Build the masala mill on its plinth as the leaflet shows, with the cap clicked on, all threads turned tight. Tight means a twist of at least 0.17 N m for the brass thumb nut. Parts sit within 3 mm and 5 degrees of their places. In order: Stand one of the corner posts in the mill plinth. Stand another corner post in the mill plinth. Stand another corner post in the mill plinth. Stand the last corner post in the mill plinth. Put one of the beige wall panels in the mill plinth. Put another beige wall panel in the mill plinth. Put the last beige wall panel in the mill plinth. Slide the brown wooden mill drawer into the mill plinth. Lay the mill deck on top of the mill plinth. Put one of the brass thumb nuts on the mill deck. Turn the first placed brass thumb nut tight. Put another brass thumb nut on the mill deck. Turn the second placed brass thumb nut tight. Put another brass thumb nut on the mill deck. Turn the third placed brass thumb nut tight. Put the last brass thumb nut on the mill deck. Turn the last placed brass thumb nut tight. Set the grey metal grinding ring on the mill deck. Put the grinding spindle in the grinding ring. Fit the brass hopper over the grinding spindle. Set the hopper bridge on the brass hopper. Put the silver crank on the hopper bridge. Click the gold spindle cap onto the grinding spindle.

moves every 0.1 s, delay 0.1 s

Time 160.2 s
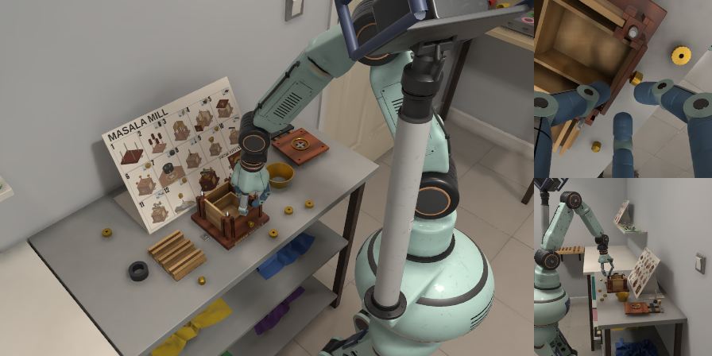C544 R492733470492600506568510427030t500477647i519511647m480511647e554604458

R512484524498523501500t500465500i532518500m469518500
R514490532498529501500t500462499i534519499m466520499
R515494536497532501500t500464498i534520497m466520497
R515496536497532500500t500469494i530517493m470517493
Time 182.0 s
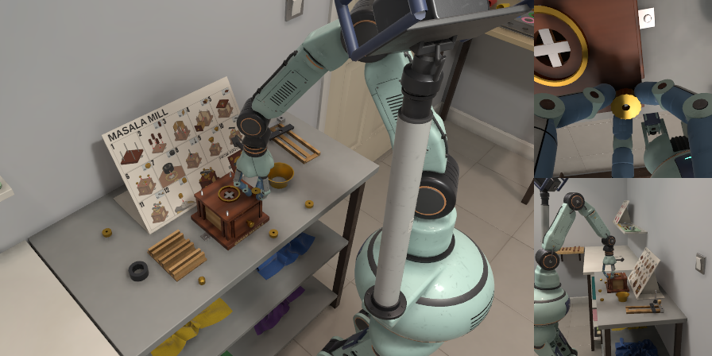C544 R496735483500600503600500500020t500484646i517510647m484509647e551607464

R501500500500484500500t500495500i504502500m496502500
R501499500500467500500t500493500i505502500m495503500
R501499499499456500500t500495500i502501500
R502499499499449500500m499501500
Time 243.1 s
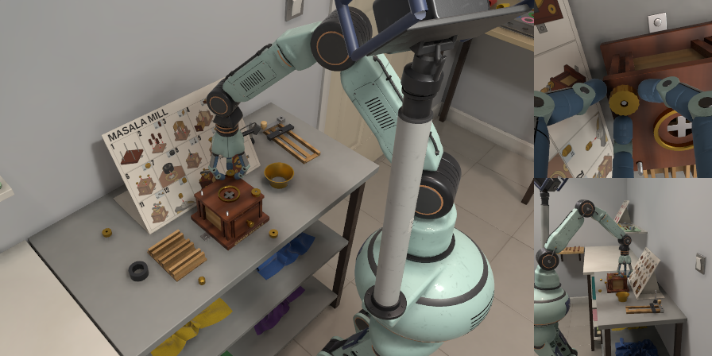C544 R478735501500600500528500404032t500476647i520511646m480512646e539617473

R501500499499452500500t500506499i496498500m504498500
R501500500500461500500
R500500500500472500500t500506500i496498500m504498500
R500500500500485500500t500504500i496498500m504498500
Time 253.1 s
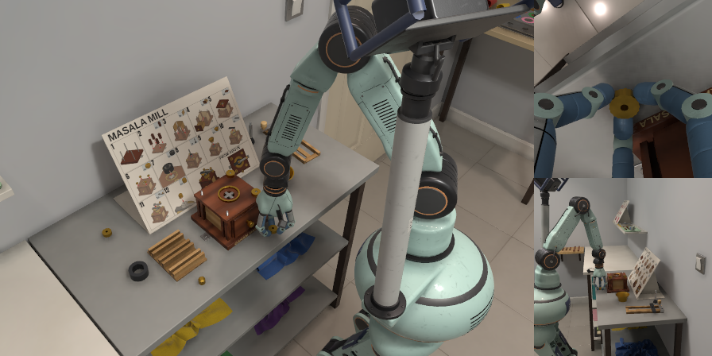C544 R509752469500600500404500527020t500483646i516509646m484509647e547608462

R500446500500480500500i489494495m512493494
R500446500500479500500t500510496i487493494m513492493
R500446500500479500500t500511495i486493493m514491492
R500447500500479499500
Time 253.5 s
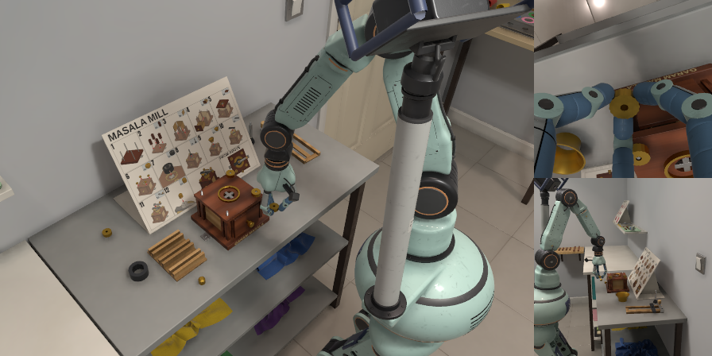C544 R509728469499600500400499497019t500483646i516509646m484509647e567599456

R500446501501479499500
R500446501501479500500
R500447500500479500500
R498448499500479499500
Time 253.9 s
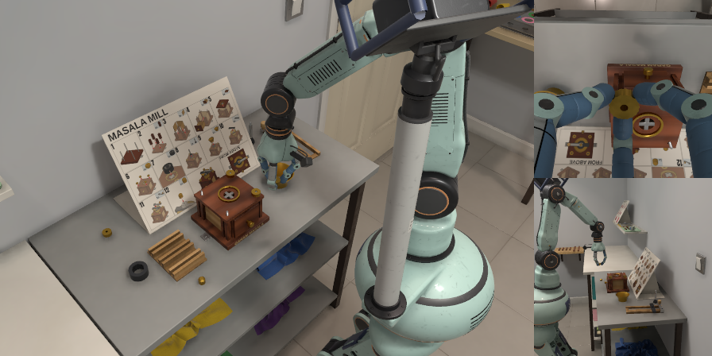C544 R509705469499600500406499465019t500483646i516509646m484509647e583595452

R491452492500479499500
R482460483500479499500
R472477473500480499500
R464492466500480500500
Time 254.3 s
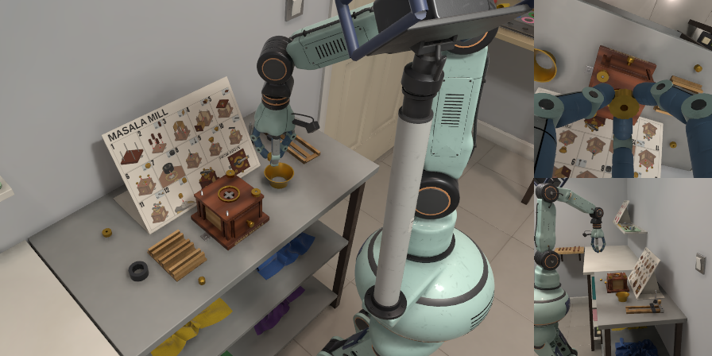C544 R504685464500600500422500438019t500483646i516509646m484509647e584595451

R461499463500479500500
R460501463500479500500
R458502466499479500500
R455501474499479501500
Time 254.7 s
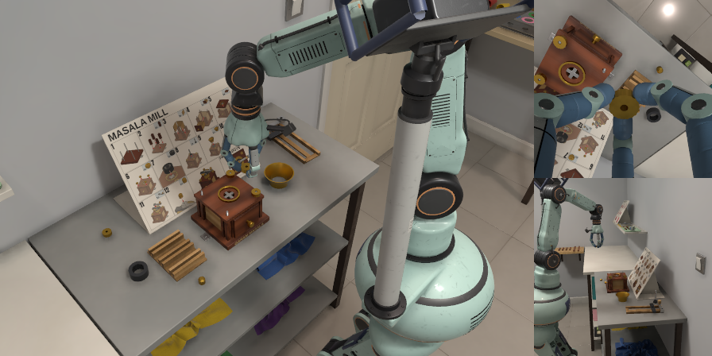C544 R488684448500600501445501416019t500483646i516509646m484509647e569598450

R454501494499479501500
R457501516500479501500
R468501536500479500500
R479500548500479500500
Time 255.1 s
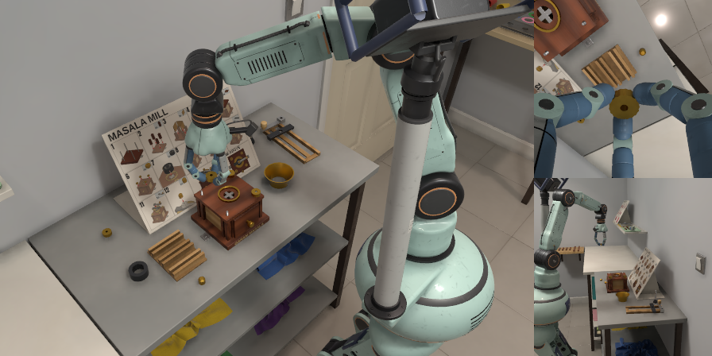C544 R469685448500600500475500403019t500483646i516509646m484509647e553604451

R486500552500480501500m515492491
R488501553500479501500
R489504552501479500500
R490511547501479500500
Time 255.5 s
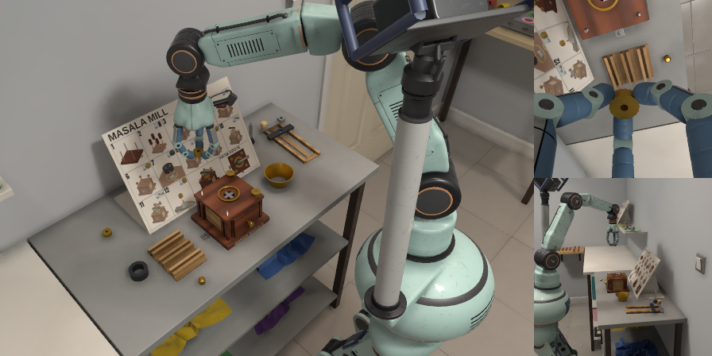C544 R462685471500600499506499400019t500483646i516509646m485509646e546608458

R493528533501479500500
R496544518501479501500
R499551506500479501500
R500552500500479500500
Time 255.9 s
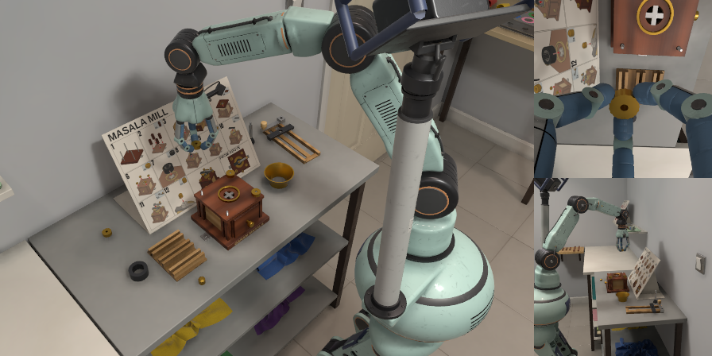C544 R459699483500600500537500407019t500483646i516509646m485509646e540613463

R500553499501479500500
R500552500501480500500
R500544500500484501500
R500535500500487501500
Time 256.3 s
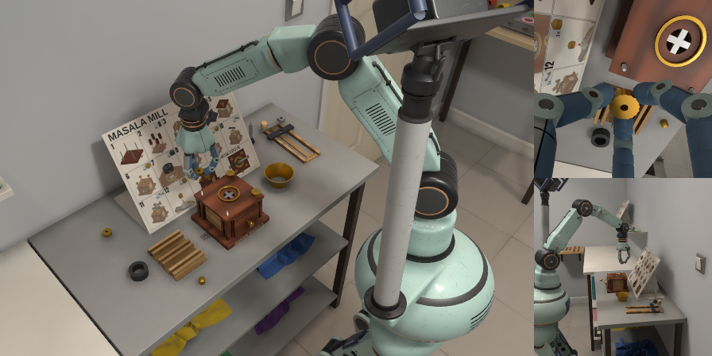C544 R459722483500600500564500423019t500483646i516509646m485509646e533619465

R500519499
R500505500500498500500t500508496i488495494m512493494
R501500500t500507497i489495495m511494495
Ri490496495m510494495
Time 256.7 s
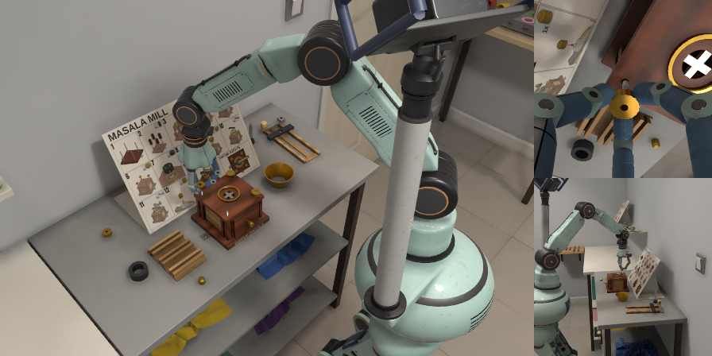C544 R459729483500600500570500429019t500483646i516509646m484509646e532621465

R500500500i490496496
R500504500
R501508500501500500500
R501509501
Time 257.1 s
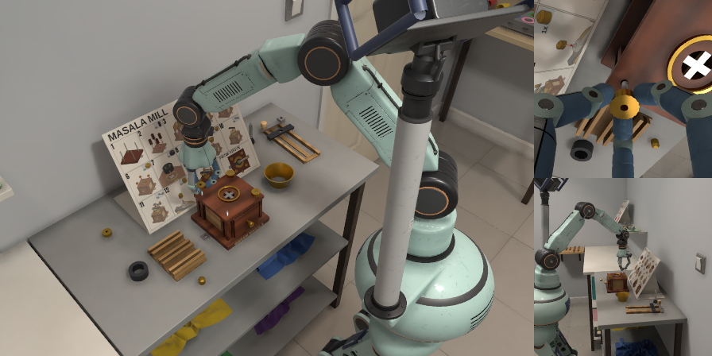C544 R460730483500600500570500429020t500483646i516510646m484509646e531621465

R500508500
R500508500
R500507500
R500504500
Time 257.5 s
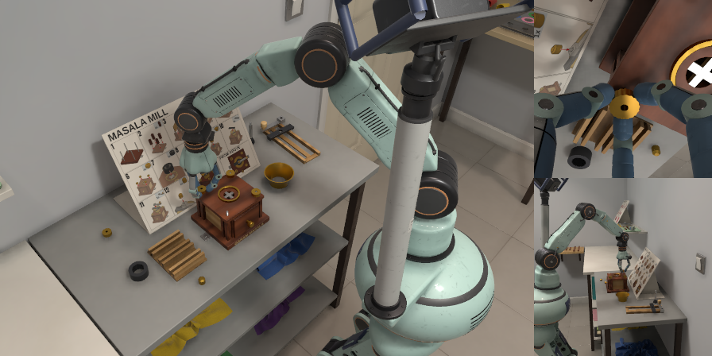C544 R460734483500600501570501429020t500483646i516510646m484509646e530622466

hold
R500501500t500508496i489494494m512494494
Rt500509496i487493494m514493493
R500501500500502500500t500510495i486493493m515492492
R500501500500511500500
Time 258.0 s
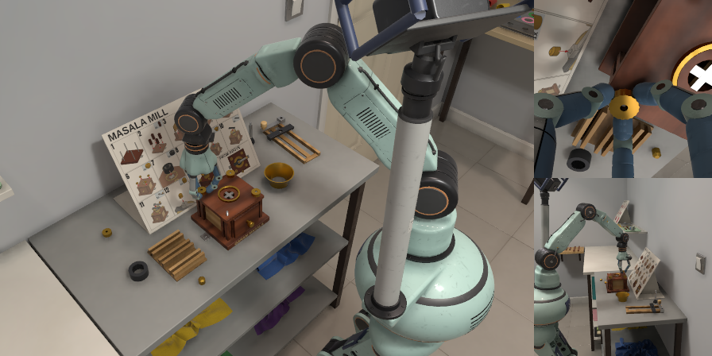C544 R460735483500600501570501428019t500483646i516509646m484509646e530623466

R500501500500522500500
R500501500500534500500t500510496
R499501500500544500500
R499501500500552500500
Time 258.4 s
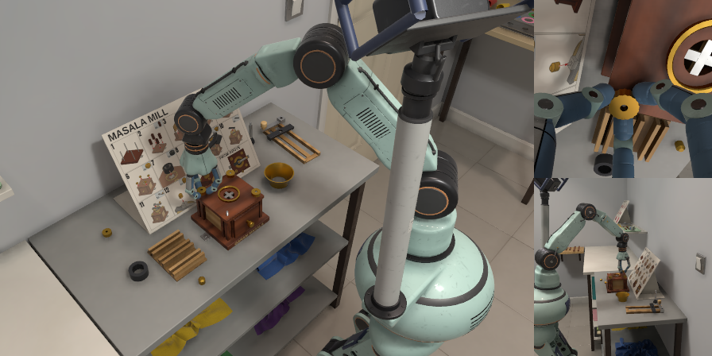C544 R460735483500600501537501407019t500483646i516509646m485509646e529623466

R499501500500557501500
R499501500500559501500
R499501501500559500500
R499501501500559500500
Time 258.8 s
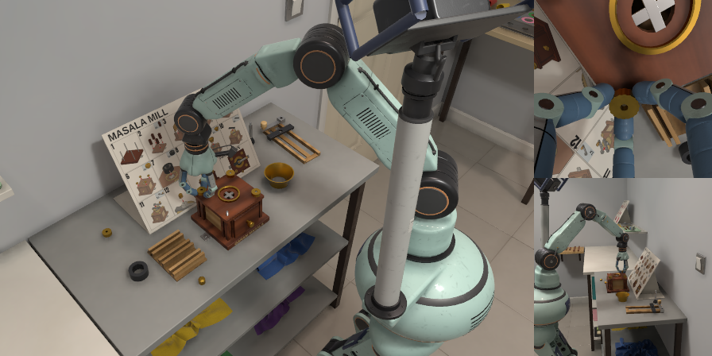C544 R460735483500600501455501411019t500483646i516508646m485509646e529623466

R499500501500559501500i484495493m513491493
R499500501500559501500
R499500501500559500500
R499500501500560500500
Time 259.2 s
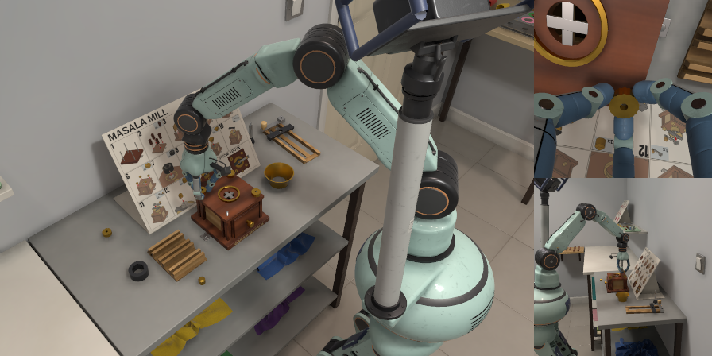C544 R460735483501600500402501478019t500483647i517508646m485509646e529623466

R499500501500559501500
R500500501500559501500
R500500501500560501500
R500500501500560501500
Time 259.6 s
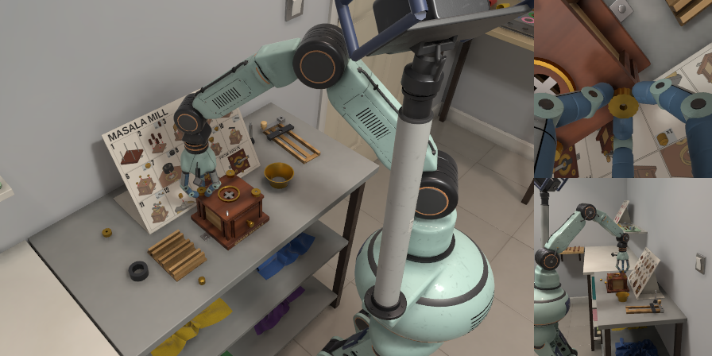C544 R460735483500600499421501561019t500483647i516508646m485509646e530623466

R500500501500559501500
R500500501500560500500t500511495i484496493m513491493
R500500501500559500500
R500500501500560501500
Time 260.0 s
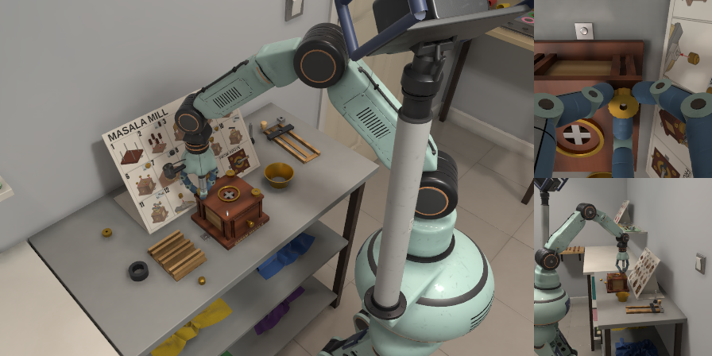C544 R460735483500600499498501600019t500483647i516509646m485508646e530623466

R500500501500559501500
R501500501500559500500
R501500501500559500500
R500500500500555500500
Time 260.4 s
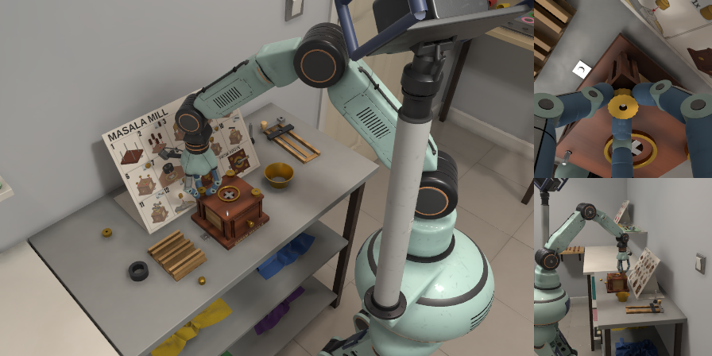C544 R460735483499600500576501565019t500483647i515509646m484508646e530622466

R500500500500549500500t500508496i489497495m511494494
R500500500500540500500t500503499i496499499m504498499
R500500500500528500500t500499500i501500500m499500500
R501499500500505500500t500497500i503501500m497501500
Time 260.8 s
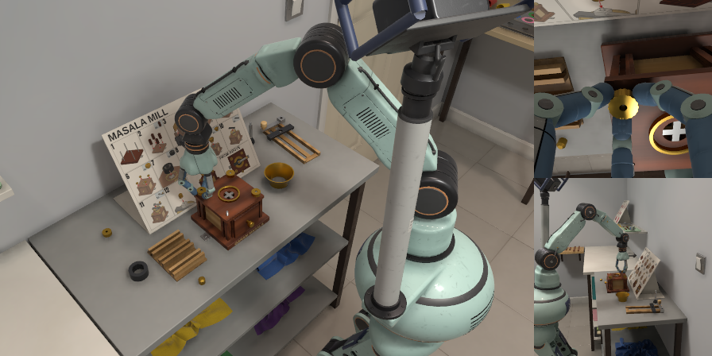C544 R460735483499600500600501504021t500482647i516509647m483509647e530622466

R501500500500483500500t500495500i504503500m496502500
R500500500500467500500t500494500i504503500m496503500
R500499500500456500500i503502500m498502500
R500498500500449500500t500499500
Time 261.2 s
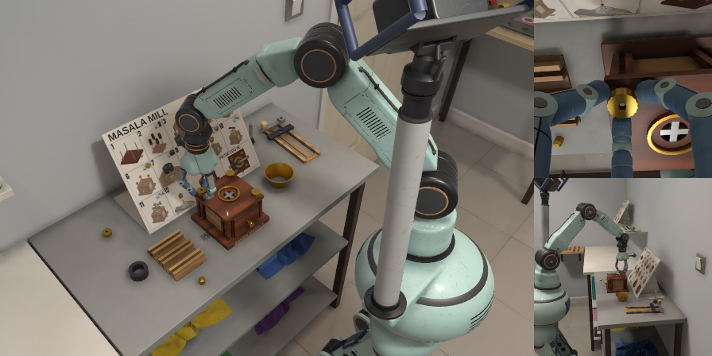C544 R460734483499600500594501534031t500476647i520512647m480511647e530622466

R501498500500444500500m500501500
R501499501501443499500
R500499501501442499500
R500499501500442500500
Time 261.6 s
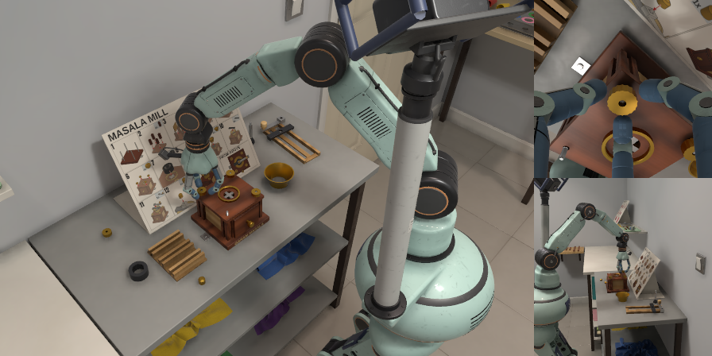C544 R460734483500600500538500592032t500476647i521512646m479512647e530622466

R500499501500441500500
R500499501500442499500
R499500501500443499500
R499500501500442500500
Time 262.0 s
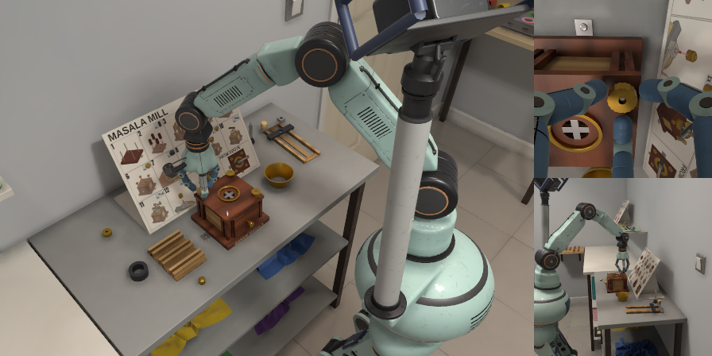C544 R460733484500600500453500588032t500476647i521512646m479512647e530622466

R499500501500442500500
R499500500500443499500
R499500500500442499500
R499500499500442500500
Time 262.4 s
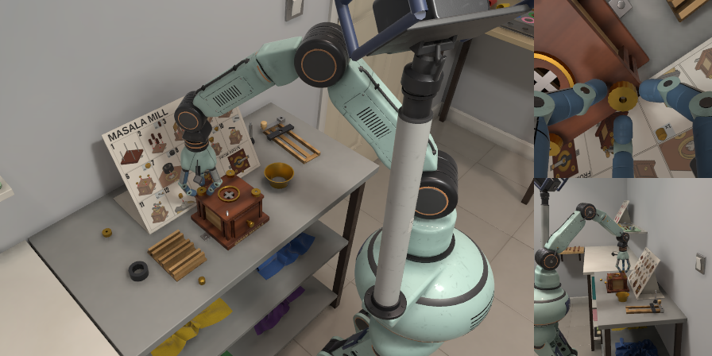C544 R460733484500600500402500521032t500476647i521512647m479512647e530622466

R500500499500442500500
R500500499500442500500
R499500499500443499500
R499501499500442499500
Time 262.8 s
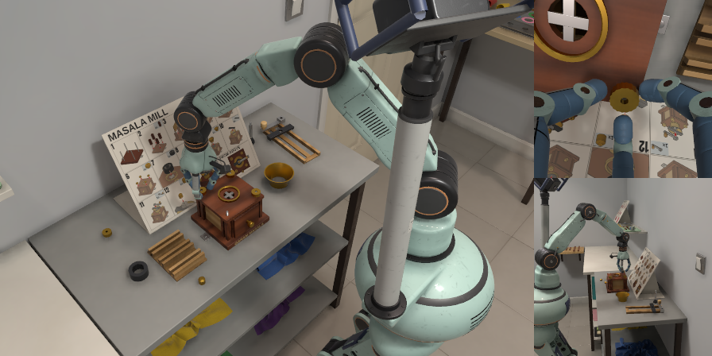C544 R459733484500600500421499439032t500476647i521512647m479512647e530623466

R500501499500442500500
R500500499500442500500
R500500499500443500500
R500500499500443500500
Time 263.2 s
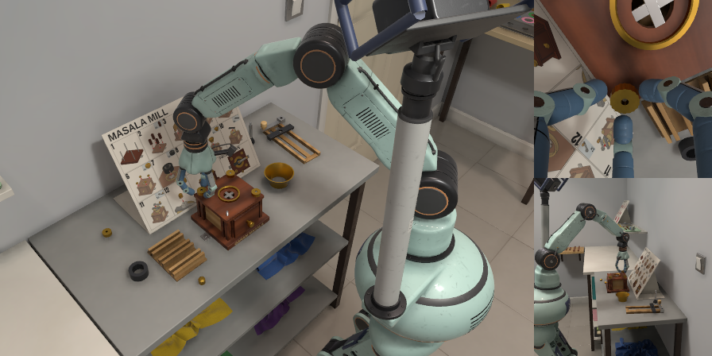C544 R459733483500600500486500401032t500476647i521512646m479512647e530623466

R501500499500443500500
R501500499500447500500
R501501500500452500500t500506500i496498500m505497500
R501501500500461500500
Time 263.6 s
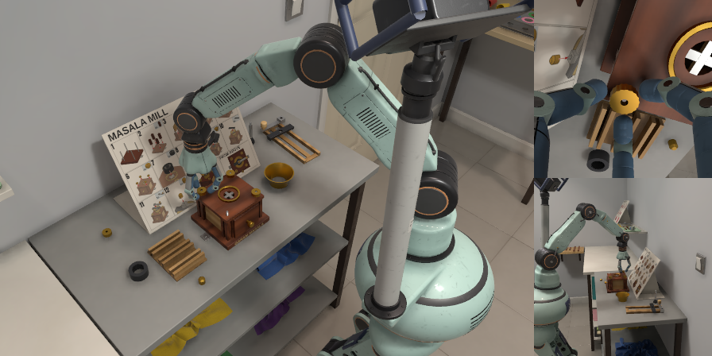C544 R459734483500600500571500429032t500476647i521512646m479512647e530622466

R501500500500472500500t500506500i496498500
R500500500500484500500i496497500m505497500
R500500500t500501499i496497500m505497500
Rt500504498i497498498m504498498
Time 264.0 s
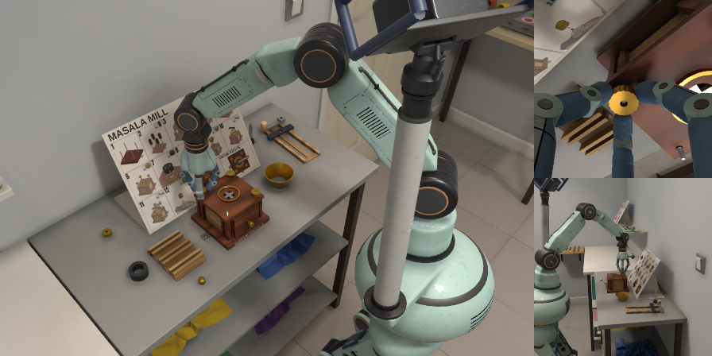C544 R460734483500600500591500459022t500481647i517510647m484509647e530622466

Rt500508496i492495495m509496495
R500500500500502500500t500513495i487492493m513493492
R500500500500511500500t500513495i487492493m514493492
R500500500500522500500t500512495
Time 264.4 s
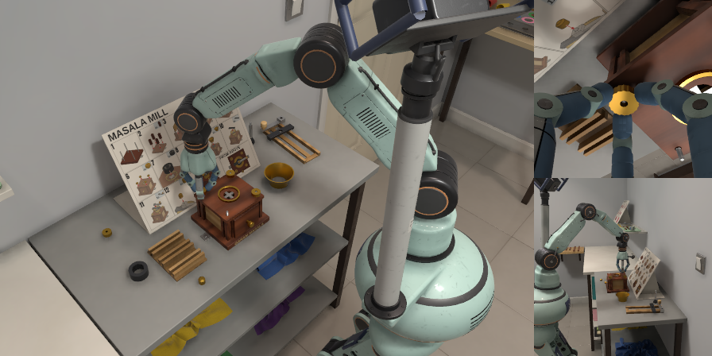C544 R460734483500600500590500456019t500483647i516510646m485508646e530622466

R500500501500534500500t500511495
R500500501500543500500i486492493
R500500501500551500500
R500500501500556500500
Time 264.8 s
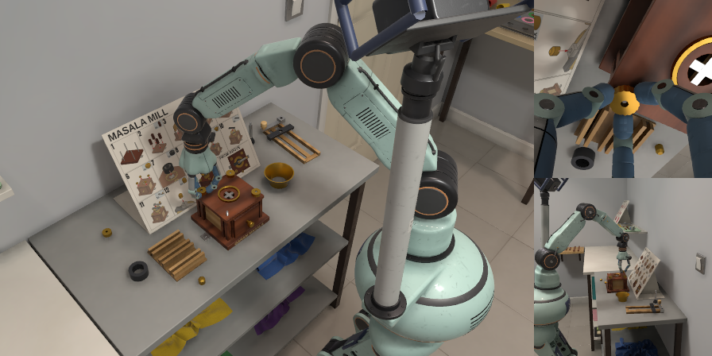C544 R459734483500600500553500415019t500483647i516510646m486508646e530623466

R500500501500557500500
R500500501500558500500
R500500501500558500500
R500500501500558500500
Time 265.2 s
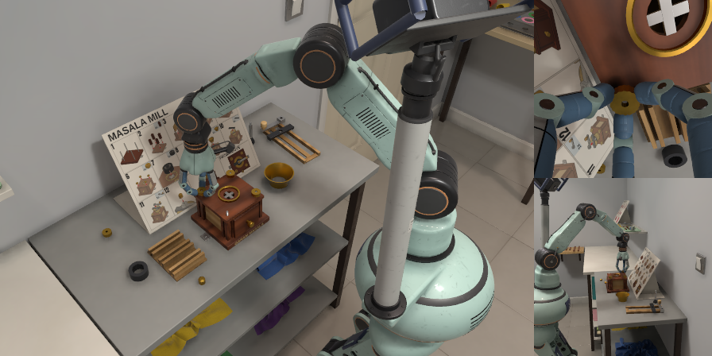C544 R459734483500600500470500405019t500483647i517510646m486509646e530623466

R500500501500558500500
R500500501500558501500
R500500501500559501500
R500500501500558500500
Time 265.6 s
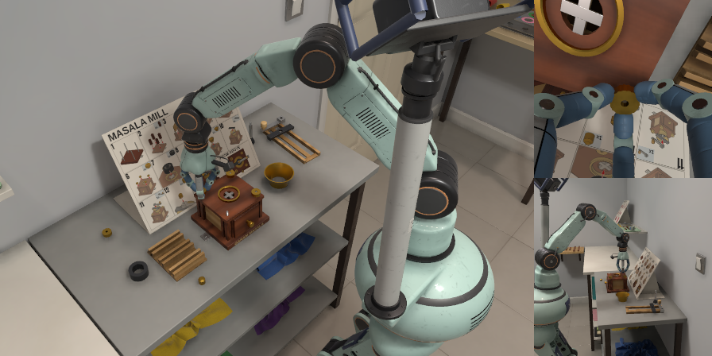C544 R460734484500600500408500462019t500483647i517509646m486509646e530623466

R500500501500558500500
R500500501500558501500i485493493m511492494
R500500501500558501500
R500500501500558500500
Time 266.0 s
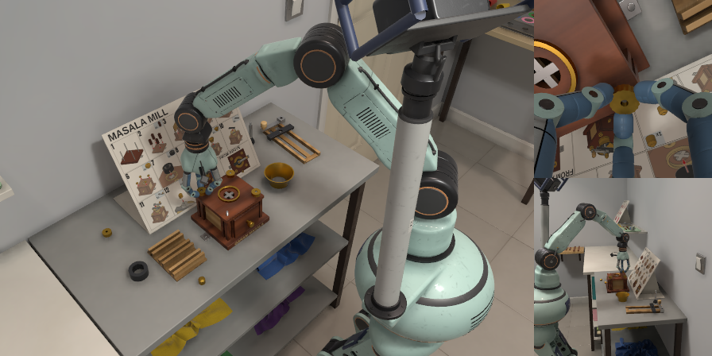C544 R460734484500600500411500546019t500483647i517509646m486508646e530622466

R500500501500558500500
R500500501500558501500
R500500500500558501500
R500500500500558500500
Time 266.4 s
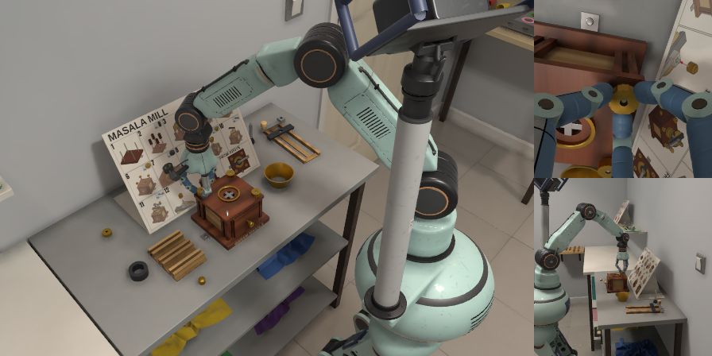C544 R460734483500600500478500598019t500482647i517509646m486507646e530622466

R500500500500558500500
R500500500501557500500
R500500500501559500500
R500500500500558500500
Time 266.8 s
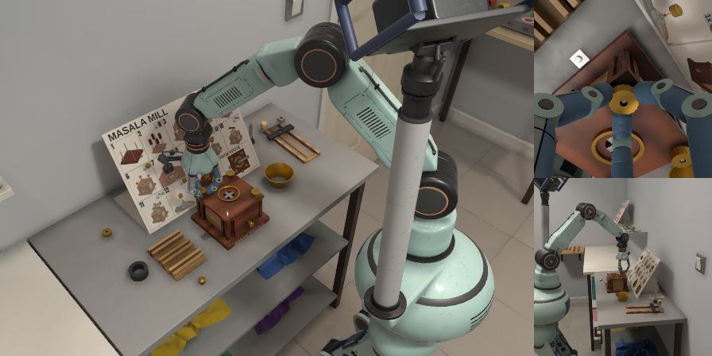C544 R460734483500600500551500586019t500482647i517509646m486507646e530622466

R500500501500554501500
R500500501500548500500t500509496i489495494m509496495
R500500500500538500500t500503499i496498499m503499499
R500500501500526500500t500499500i501500500m499501500
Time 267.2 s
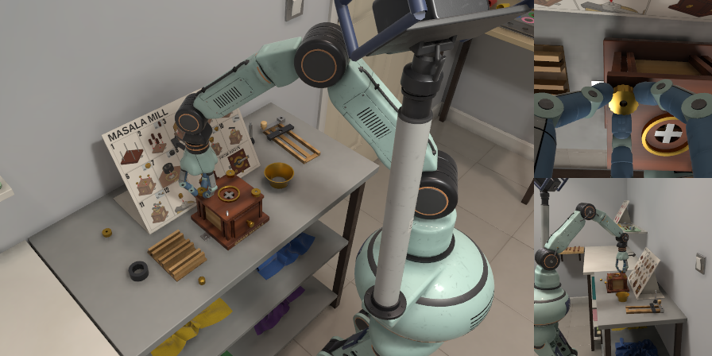C544 R460734483500600500599500515019t500482647i516509646m485508646e530622466

R501500501500505500500t500497500i503501500m498501500
R501500501500484500500t500495500i505503500m496502500
R500500501500467500500t500495500i505503500m495504500
R500500500500456500500t500496499i502502500
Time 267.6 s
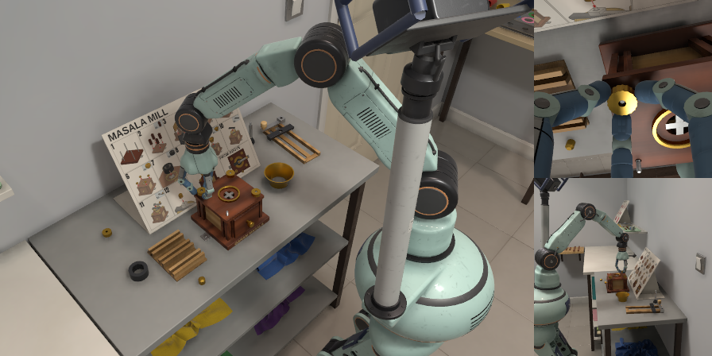C544 R460734483500600500598500518027t500478647i520511646m482509647e530622466

R500500500501449500500t500499499m498502500
R501499501501444500500
R501499501500442500500
R500500501500442499500
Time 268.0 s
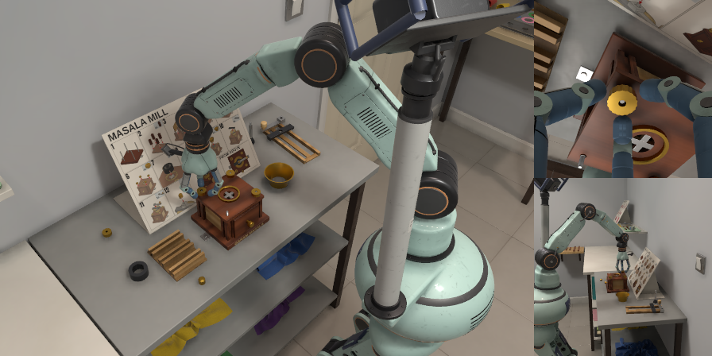C544 R460734483500600500557500582033t500476646i521512646m479512647e530622466

R499500501500442499500
R499500501500442500500
R500500501500442500500
R500500501500442500500
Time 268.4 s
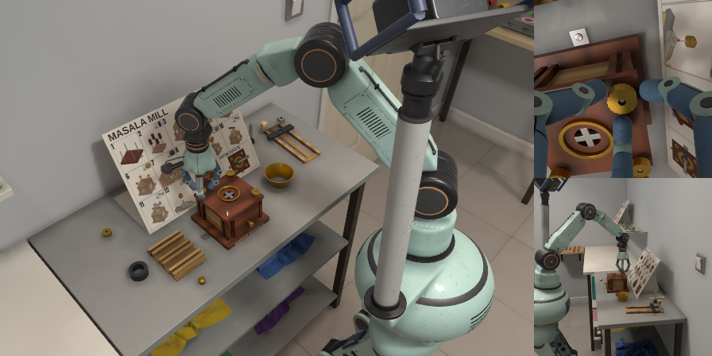C544 R460734484500600500474500596032t500476646i521512646m479512647e530622466

R499500501500442499500
R499500501500442499500
R499500500500442500500
R499500500500442500500
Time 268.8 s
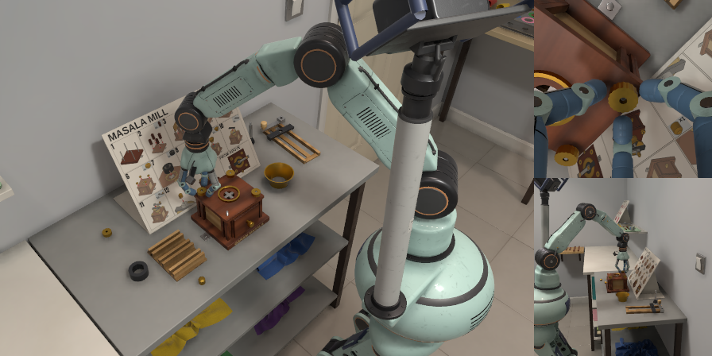C544 R460734484500600500409500541032t500476646i521512646m479512647e530622466

R499500499500442499500
R499500499500443499500
R499500499500443500500
R499500499500442500500
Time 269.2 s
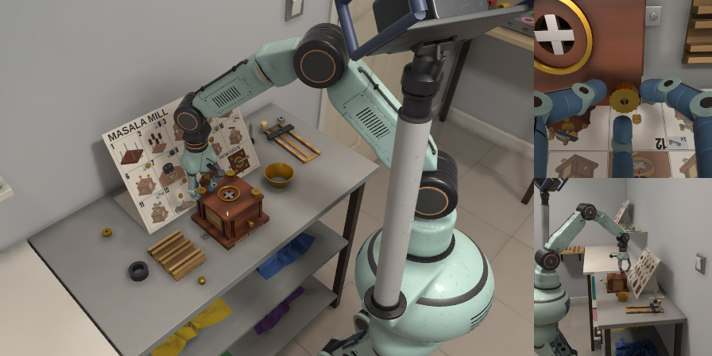C544 R459734484500600500409500457032t500476646i521512646m479512647e530623466

R500500499500442500500
R500501499500441500500
R500501499500442500500
R500500499501443500500
